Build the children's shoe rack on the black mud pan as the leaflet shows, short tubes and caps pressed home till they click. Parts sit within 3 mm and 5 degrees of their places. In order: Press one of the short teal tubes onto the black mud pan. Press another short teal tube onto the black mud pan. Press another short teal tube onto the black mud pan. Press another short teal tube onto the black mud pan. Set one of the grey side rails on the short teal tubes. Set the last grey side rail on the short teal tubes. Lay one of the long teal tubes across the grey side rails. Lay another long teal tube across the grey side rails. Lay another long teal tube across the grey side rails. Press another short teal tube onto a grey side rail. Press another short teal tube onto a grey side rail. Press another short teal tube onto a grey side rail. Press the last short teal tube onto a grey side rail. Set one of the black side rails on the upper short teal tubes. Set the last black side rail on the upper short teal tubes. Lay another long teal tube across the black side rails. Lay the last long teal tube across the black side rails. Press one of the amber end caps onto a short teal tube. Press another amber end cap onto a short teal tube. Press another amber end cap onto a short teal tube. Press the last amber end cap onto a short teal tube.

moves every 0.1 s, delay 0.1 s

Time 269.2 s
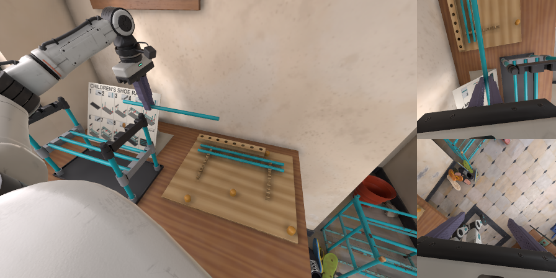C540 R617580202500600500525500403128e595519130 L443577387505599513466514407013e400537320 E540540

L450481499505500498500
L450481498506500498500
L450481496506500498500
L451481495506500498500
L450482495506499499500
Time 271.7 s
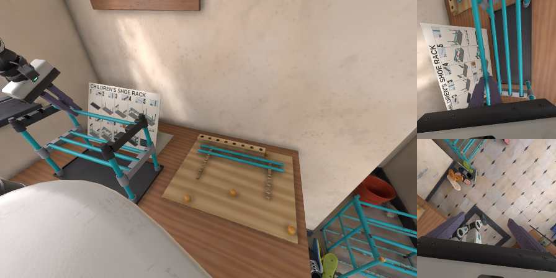C540 R617581202500600500525500403128e595519131 L379579382514591538469541414013e379551289 E540540

hold
L500500500500500500500
hold
hold
hold
L500500500500500500512
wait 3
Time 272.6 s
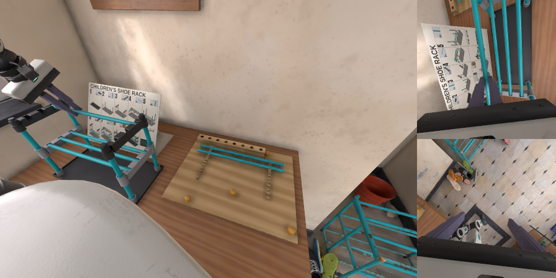C540 R617581202500600500525500403128e595519130 L379579382514591539469541414013e379551288 E540540

hold
hold
hold
L500492500
L500481500
L506475501499500501500
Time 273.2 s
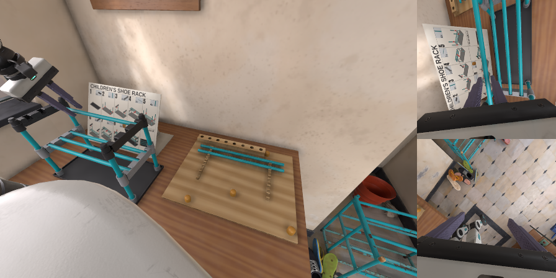C540 R617581202500600500525500403128e595519130 L379577382514591539469541414025e379550289 E540540

L514475503498500501500
L527485506497500501500
L539500508496500501500
L547511509496500502500
L549516509496500501500
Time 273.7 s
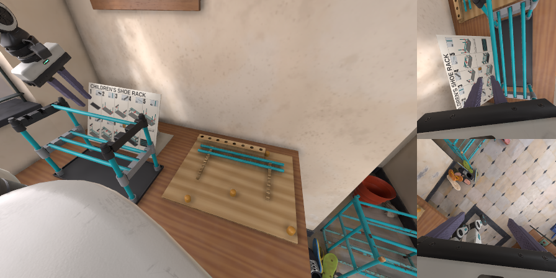C540 R617581202500600500525500403128e595519130 L393570384512593534469536412025e381546296 E540540

L550519508496500501500
L549519507496500501500
L549519506496500501500
L550519506496501500500
L550519505496501501500
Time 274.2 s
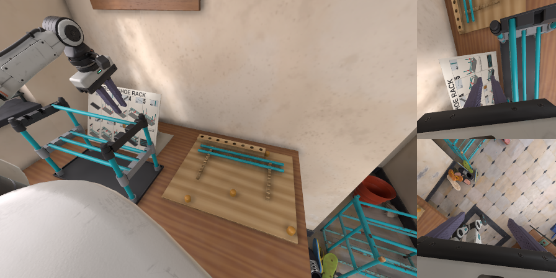C540 R617581202500600500525500403128e595519130 L421581388509596527468528410025e385542304 E540540

L549519504496500501500
L550519503496500501500
L550519502497500501500
L550519501497500501500
L549518500496500501500
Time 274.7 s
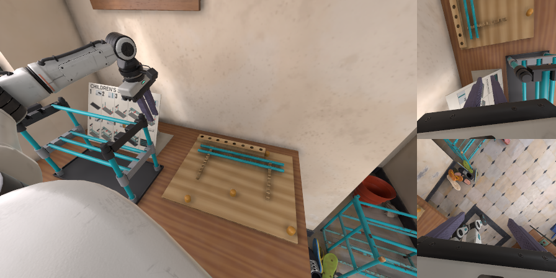C540 R617581202500600500525500403128e595519130 L448591390506598520467521408025e396538317 E540540

L549518499496500500500e530494523
L550519498496500500500e531492521
L550518497497500501500e535495522
L550518496497501501500
L550519495496501501500
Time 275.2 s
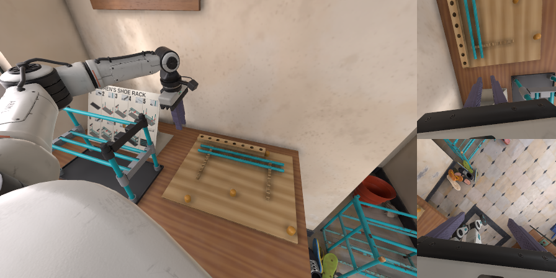C540 R617581202500600500525500403128e595519130 L476602388504599512467513407025e414536330 E540540

L549519494496500501500
L549519493496500501500
L549520492497500501500
L546523492497500501500
L542526493497500501500
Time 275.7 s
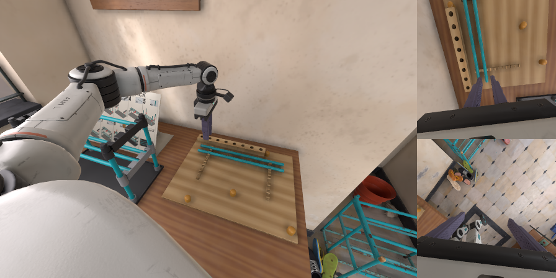C540 R617581202500600500525500403128e595519130 L503613384501600504466504406025e438538339 E540540

L534529495498500500500
L524530496498500500500e526511499
L514526498
L507521499
L502513500
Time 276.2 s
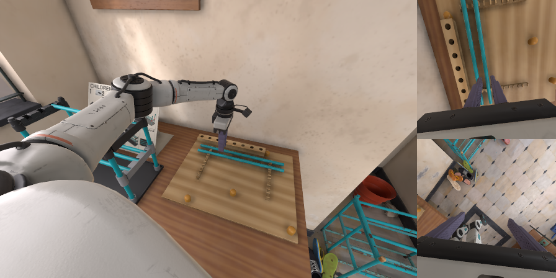C540 R617580202500600500525500403128e595519130 L517628381500600500466500406025e456544339 E540540

hold
L500500500
hold
L500501500
L500508500
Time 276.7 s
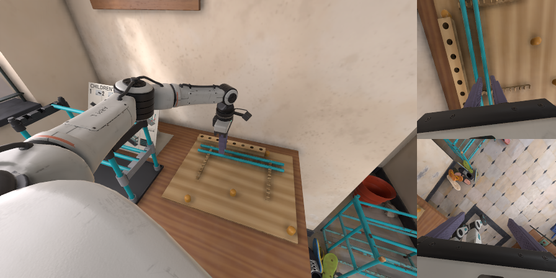C540 R617580202500600500525500403128e595519130 L517630381500600500466500406025e457546339 E540540

L500516500
L500519500
L500517500
L500513500
L500509500
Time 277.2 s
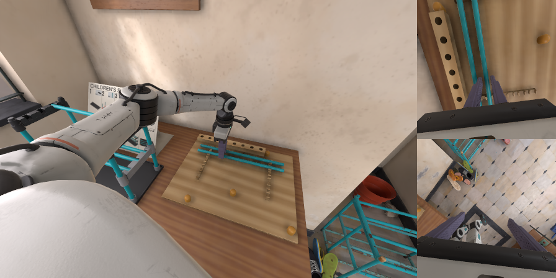C540 R617580202500600500525500403128e595519130 L517638381500600500466500406025e458550339 E540540

L500505500
L500502500
hold
L500500500500500500475
hold
hold
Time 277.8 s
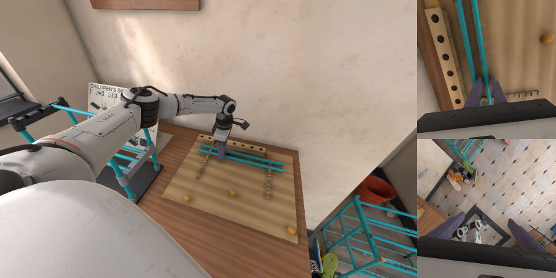C540 R617580202500600500525500403128e595519130 L517640381500600500466500406025e459551338 E540540

hold
hold
hold
L500499500
L500491500
L500480500
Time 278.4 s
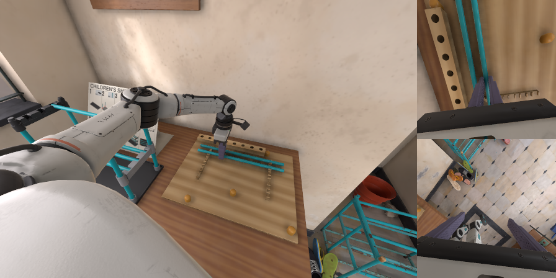C540 R617580202500600500525500403128e595519130 L517640381500600500467500406013e459551338 E540540

L499468500e494482503
L498461500500500500500
L495454501501500499500
L491450501
L486448501501500499500
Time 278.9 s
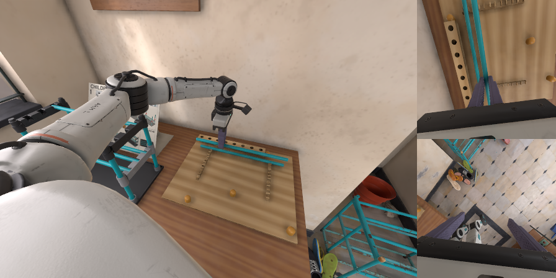C540 R617581202500600500525500403128e595519130 L515620382501600502466502406013e453543340 E540540

L481450501502500500500e477476498
L475453502502500500500
L469456503502500499500
L463461503503500499500
L458467504503500499500
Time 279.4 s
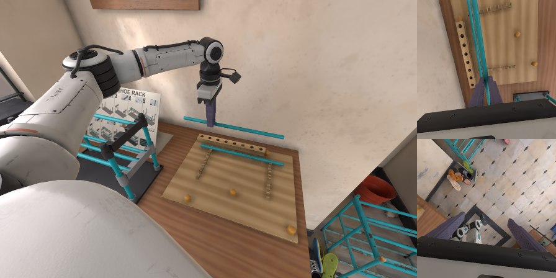C540 R617580202500600500525500403128e595519130 L502593383503600507466507406013e439531338 E540540

L455473504503500499500
L452478504503500499500
L449482504503500499500
L448485504503500499500
L448486502503499499500
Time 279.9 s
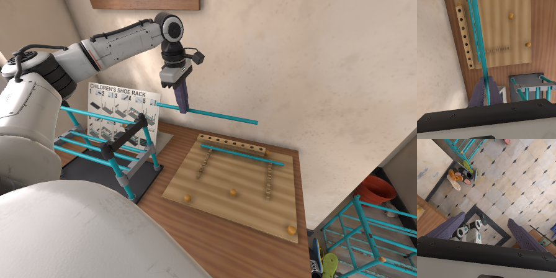C540 R617580202500600500525500403128e595519130 L476580386505599514466515407013e417530332 E540540

L448486500503499499500
L448486498503500499500
L448486498504500499500
L448486496504500499500
L449486495503500499500
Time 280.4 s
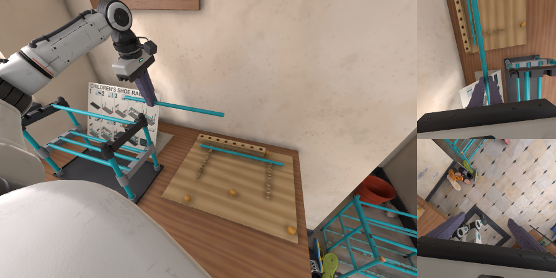C540 R617580202500600500525500403128e595519130 L447572385508598521467522408013e399535320 E540540

L449486494503500499500
L449486492504500499500
L449486491504499499500
L449486490503499499500e489513482
L449486489503500499500e491513485
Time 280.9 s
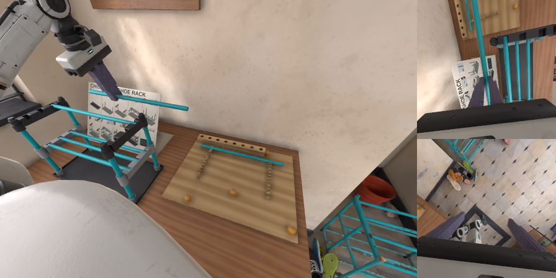C540 R617580202500600500525500403128e595519130 L418564381510596527468529410013e388542307 E540540

L450487488503500499500e490507483
L449489487503499500500e489503480
L449491486504499499500e487499475
L450499487504500499500e486497470
L453508488504500499500e485492466
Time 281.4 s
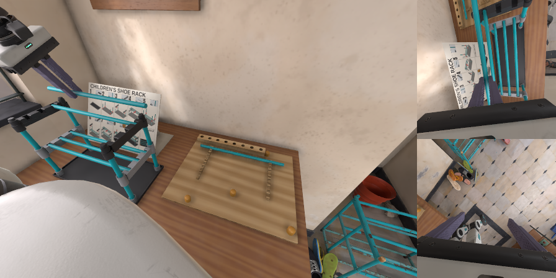C540 R617581202500600500525500403128e595519130 L390559375513593534469536412013e381546296 E540540

L464518491e487492464
L476526494502500500500e491498471
L488526497502500500500
L495522499
L498514499
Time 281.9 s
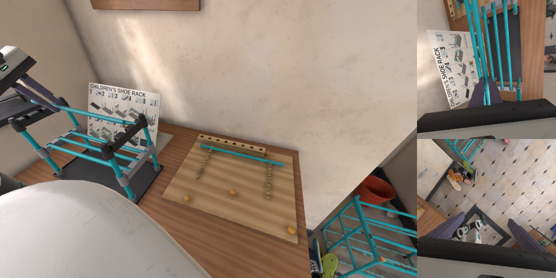C540 R617581202500600500525500403128e595519130 L376570371513591538469540414013e376544281 E540540

hold
hold
hold
L501505500
L501510500500500499500
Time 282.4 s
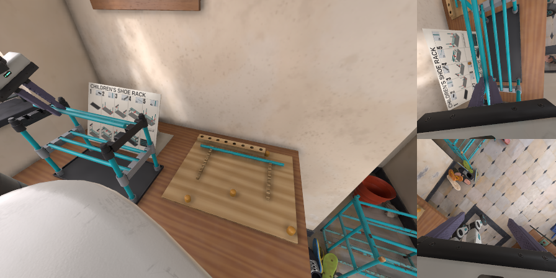C540 R617581202500600500525500403128e595519130 L375573371513591538469540414013e375545279 E540540

L500512500
L500511500
L500510500
L500509500
L500506500
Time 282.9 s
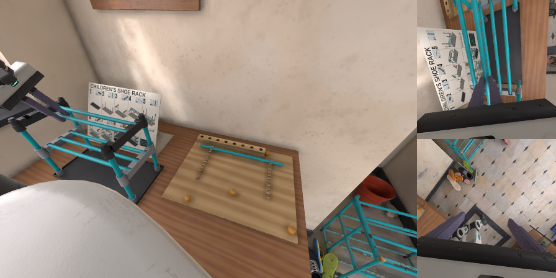C540 R617581202500600500525500403128e595519130 L375579371514591538469541414013e375547277 E540540

hold
hold
hold
L500500500500500500500
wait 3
L500501501500500500512
hold
hold
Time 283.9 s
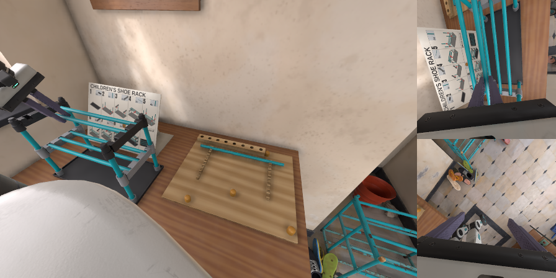C540 R617581202500600500525500403128e595519130 L375579371514591539469541414013e375547276 E540540

L500501500
hold
hold
L500495500
L500486500
